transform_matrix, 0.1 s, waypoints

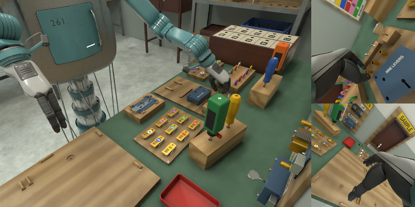R 424 -209 1005, 0 0 -100, 100 0 0, 96, tips 15 -12 123, 21 106 124, 4 106 125. L 541 404 842, -4 34 -94, -99 -11 0, 8, tips 15 -30 125, 15 -63 125, 6 -44 74. Base. Camera 884 -252 1317, -60 51 -61, 67 75 -3
right matrix: 0.001 1.000 -0.002 0.424 1.000 -0.001 0.001 -0.209 0.001 -0.002 -1.000 1.005; gripper: 0.096; thumb: 0.015 -0.012 0.123; index: 0.021 0.106 0.124; middle: 0.004 0.106 0.125
left matrix: 0.105 -0.994 -0.042 0.541 -0.934 -0.113 0.338 0.404 -0.341 0.003 -0.940 0.842; gripper: 0.008; thumb: 0.015 -0.030 0.125; index: 0.015 -0.063 0.125; middle: 0.006 -0.044 0.074
base: 0.000 0.000 0.000

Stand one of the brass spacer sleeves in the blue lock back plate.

right matrix: 0.000 1.000 0.000 0.424 1.000 0.000 0.000 -0.209 0.000 0.000 -1.000 1.005
left matrix: 0.098 -0.994 -0.044 0.542 -0.934 -0.107 0.341 0.404 -0.344 0.008 -0.939 0.837; gripper: 0.009; thumb: 0.015 -0.030 0.124; index: 0.016 -0.064 0.125; middle: 0.006 -0.043 0.075
